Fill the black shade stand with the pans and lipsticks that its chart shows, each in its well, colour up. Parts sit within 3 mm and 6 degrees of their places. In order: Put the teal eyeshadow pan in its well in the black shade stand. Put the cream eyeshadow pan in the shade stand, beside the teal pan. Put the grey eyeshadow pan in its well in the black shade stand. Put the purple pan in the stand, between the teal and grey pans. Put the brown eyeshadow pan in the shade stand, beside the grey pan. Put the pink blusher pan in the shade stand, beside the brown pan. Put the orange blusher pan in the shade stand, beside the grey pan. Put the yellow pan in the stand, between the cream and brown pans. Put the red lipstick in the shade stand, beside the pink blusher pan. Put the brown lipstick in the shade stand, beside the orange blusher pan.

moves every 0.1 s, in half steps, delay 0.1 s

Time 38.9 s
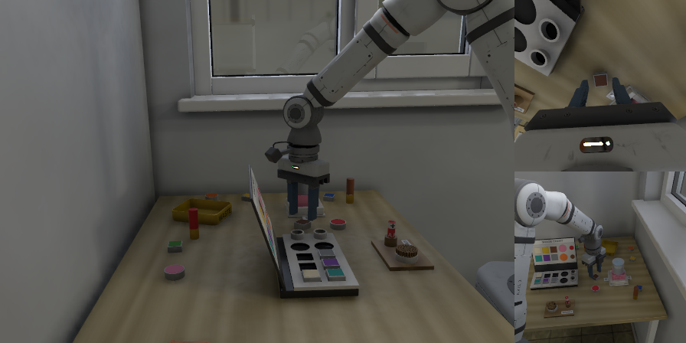C515 R523589481500600500430500572044e587474443

R500528503
R499516502500498500480
R500506500
R500504500
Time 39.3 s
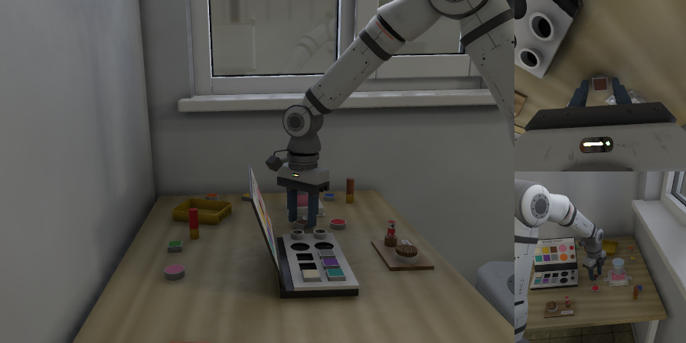C515 R523593482500600500428500570044e585476444

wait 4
R500500500500500500496
hold
hold
R501488498
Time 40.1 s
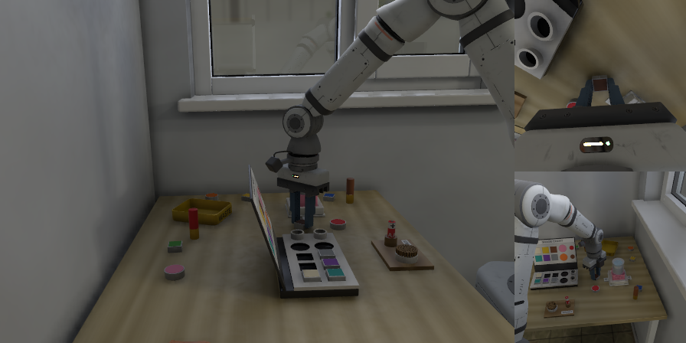C515 R523594482500600500428500570027e585476444

R501474496500504500500
R499456477500512500500
R497446456500524500500
R494450434500532500500
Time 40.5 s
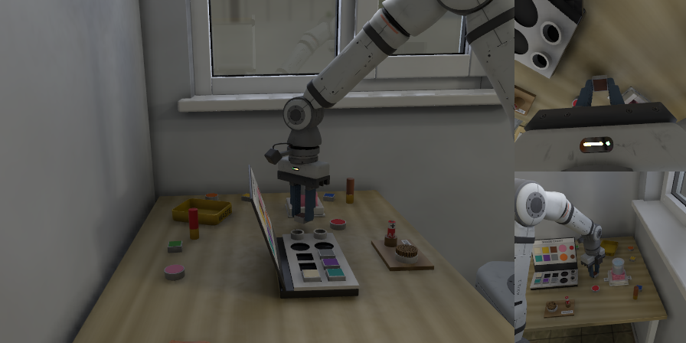C515 R523588479500600500432500573027e587474442

R494460424500536500500
R493476418498536499500
R494482416498538499500
R496490418498538499500
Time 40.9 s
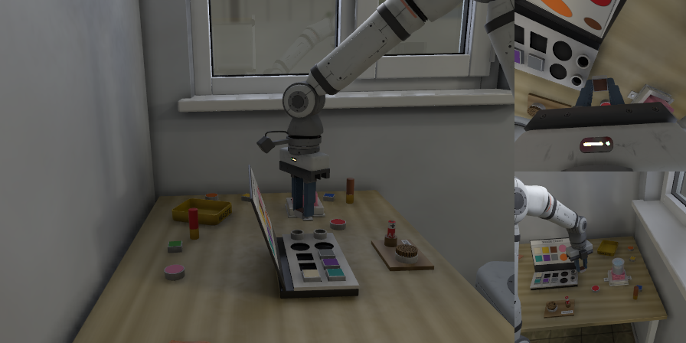C515 R522581464500600500452500588027e592470434

R496494418500538500500
R494500416499538502500
R493504415499538502500
R493512415500536500500
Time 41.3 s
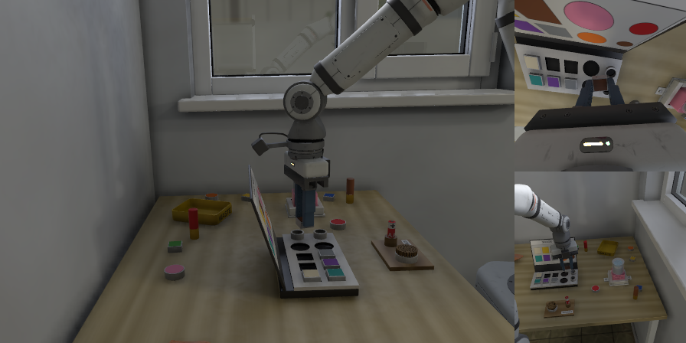C515 R520580447500600500477499597027e594468427

R493516421500530500500
R496520445498522499500
R498522472497512500500
R500516490
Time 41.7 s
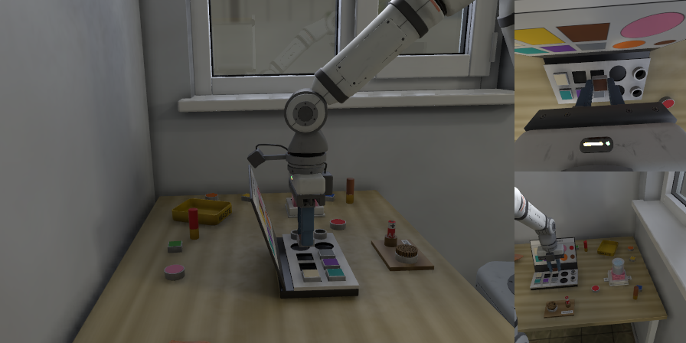C515 R519583434500600500496500600027e593468423

hold
hold
hold
hold
R500508500500502500500
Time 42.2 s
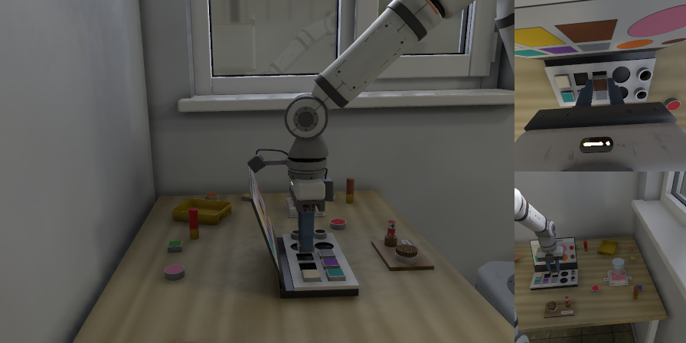C515 R519585433500600500496500600027e592469423

R500516500
R498518499
R498514499
R498510499
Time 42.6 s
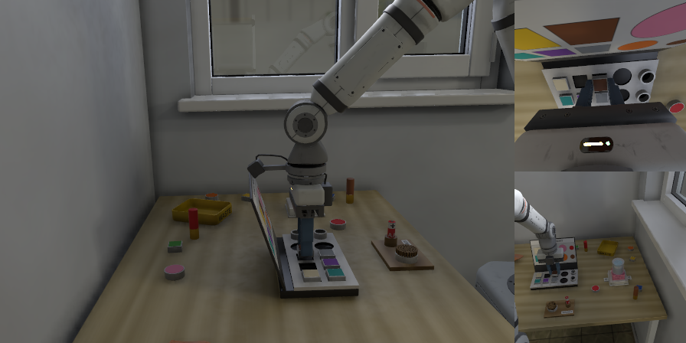C515 R519587433500600500497500600027e591469423

R497508500
R498508499
R500510500
hold
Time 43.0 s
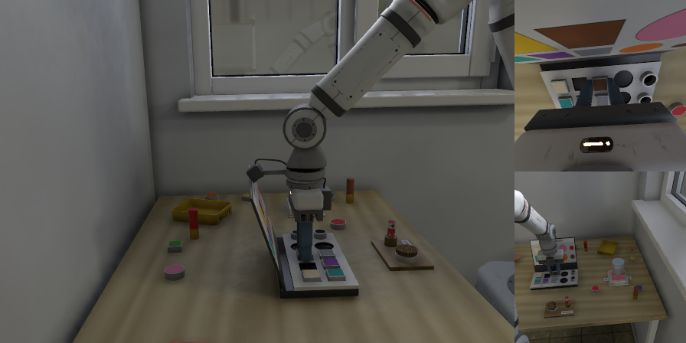C515 R519589432500600500497500600027e589470423

hold
hold
R500502500500500500510
R500502500500500500507
hold
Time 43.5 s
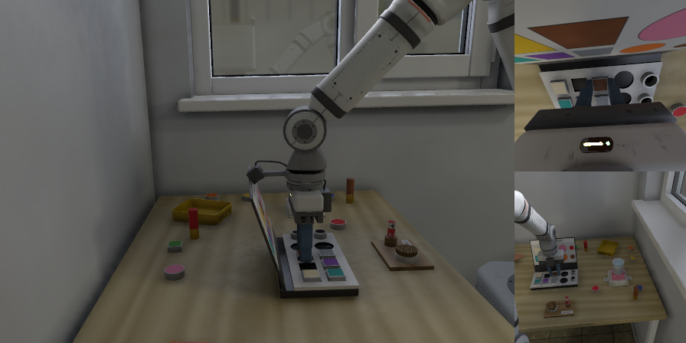C515 R519590433500600500497500600032e589470423

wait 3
R500488500
R500472500500500500518
R500442500500502500500
R497420500500504500500
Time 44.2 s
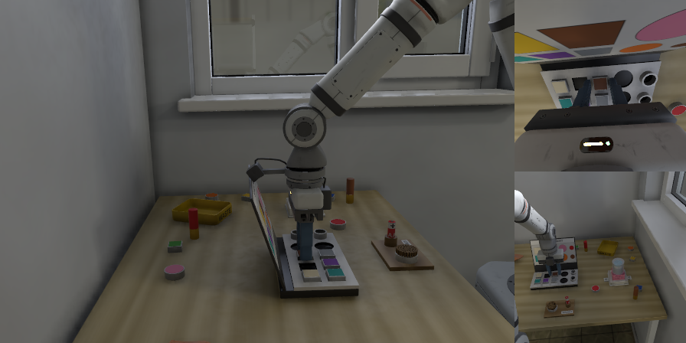C515 R519588433500600500497500600034e590470423

R490400500500506500500
R484394498500506500500
R470394498500508500500
R456398495500510500500
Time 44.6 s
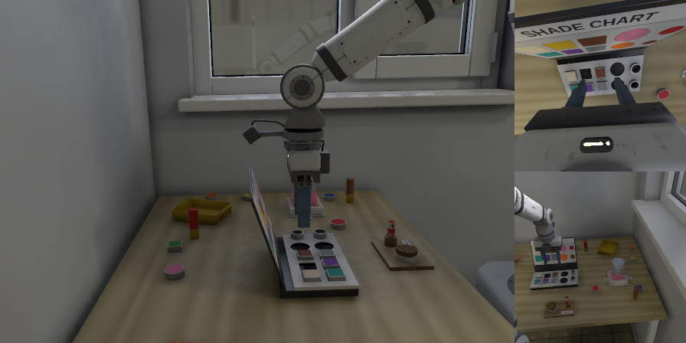C515 R517569432500600500501500600052e599467422

R436410496500510500500
R423424493500508500500
R406448493500508500500
R394472492500510500500
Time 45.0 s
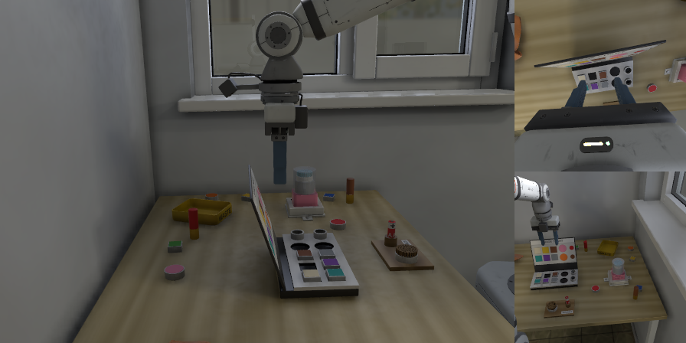C515 R506551431500600500507500600052e596468421

R390502491500510500500
R390526491500510500500
R398548490500510500500
R407564491500510500500
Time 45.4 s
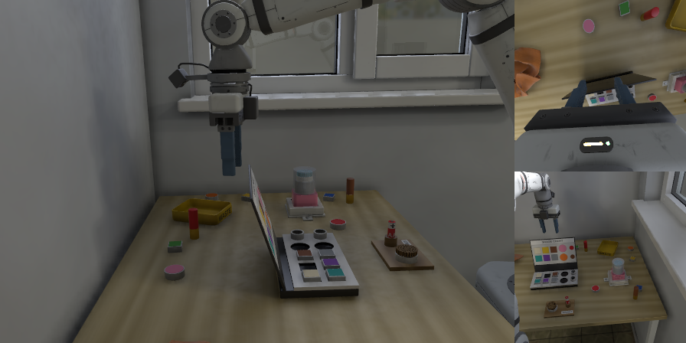C515 R485549430500600500514500599052e577476422

R420578494499510502500
R429588495500510503500
R442596495500508503500
R453600493500508500500
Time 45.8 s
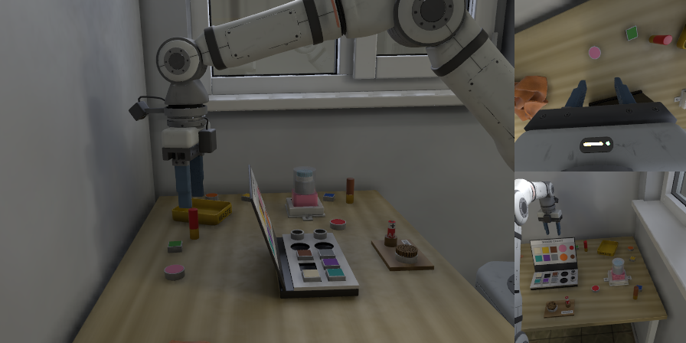C515 R469563428500600500521500598052e560489422

R466598495500508500500
R478590496500506500500
R490568497500504503500
R496544499
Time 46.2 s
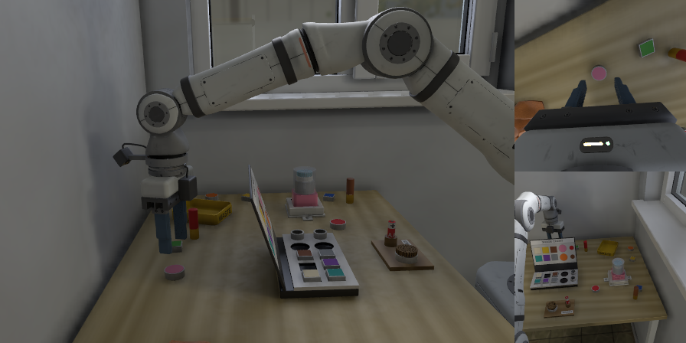C515 R461583427501600500526500597052e550499422

R500520500
hold
hold
hold
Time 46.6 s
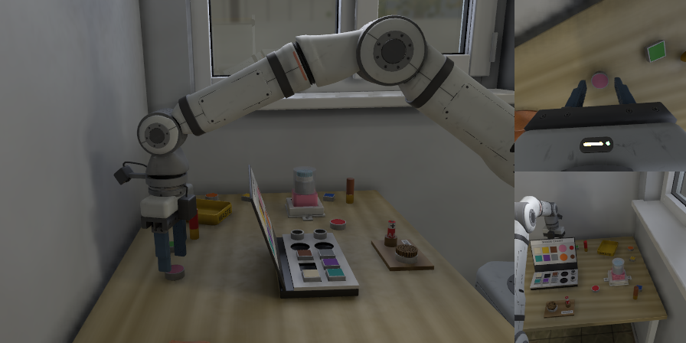C515 R460589427500600500526500596052e549501422

hold
R500512500
R501526498
R501528498
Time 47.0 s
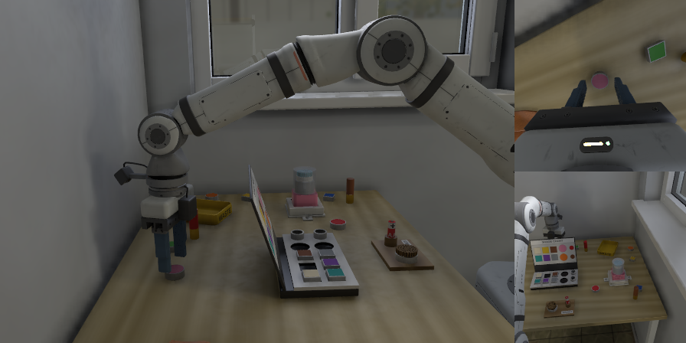C515 R460590427500600500526500596052e549501422

R501516498500500500479
R500506500
R500504500
hold
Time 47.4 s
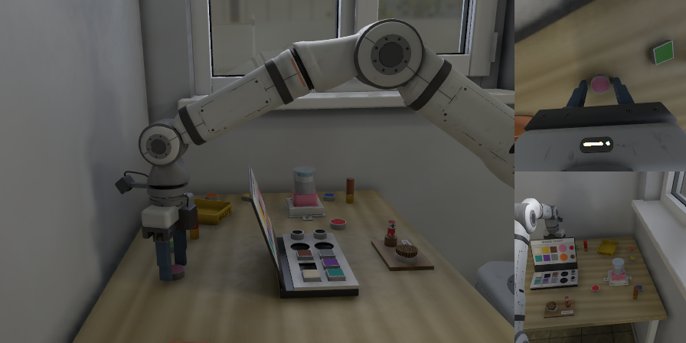C515 R460593427500600500526500596044e548502422

hold
hold
hold
R502500501500500500496
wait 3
R501486498
R503470500500502500500
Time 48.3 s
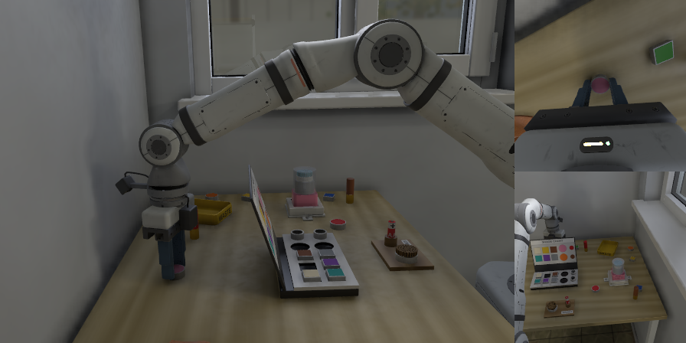C515 R460593427500600500526500596035e548502422

R506440502500508500500
R512416504500512500500
R521396505500516500500
R530390507500518500500
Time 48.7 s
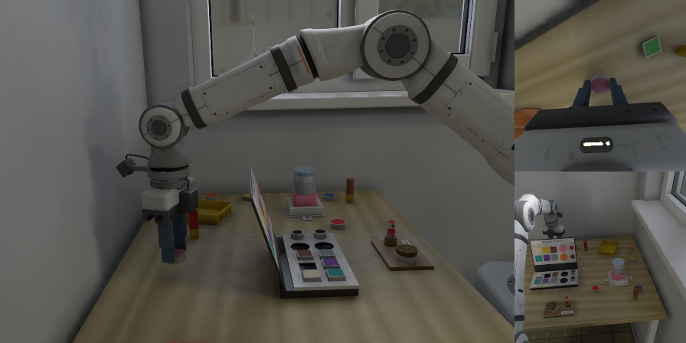C515 R462583427500600500531500595035e551498422

R539392511498520499500
R548396513498522499500
R560402517501522498500
R572410520501524498500
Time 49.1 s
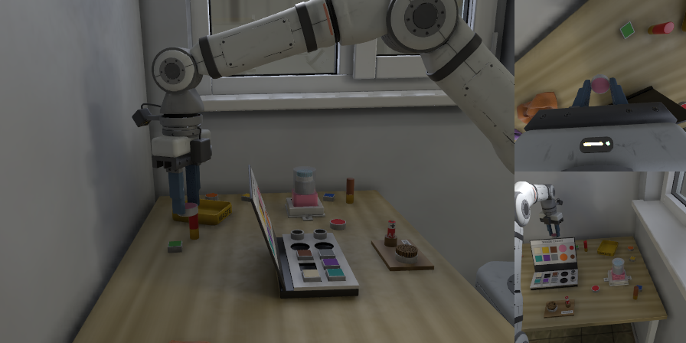C515 R469562429500600500543501590035e561488423

R584424524500524500500
R594440527500524500500
R604464527500524500500
R608488529500524497500
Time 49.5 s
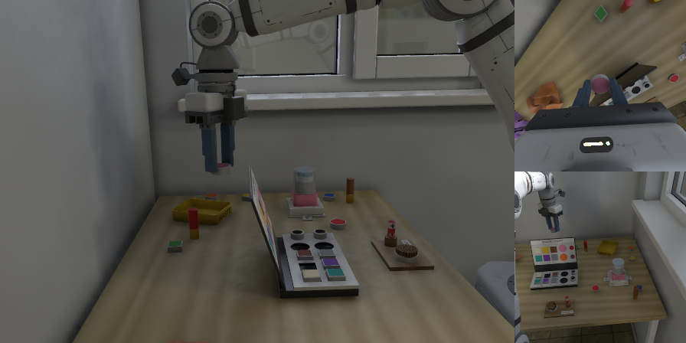C515 R485546434499600500557500582035e577476423

R605520530500524497500
R596546528501524498500
R582572523500524500500
R567588520500524500500
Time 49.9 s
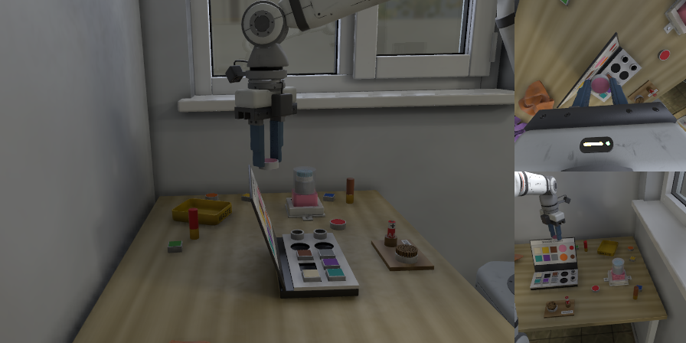C515 R505549439500600500570500571035e594468424

R549602514500522500500
R536606512500520500500
R522604507500518500500
R514596505500514500500
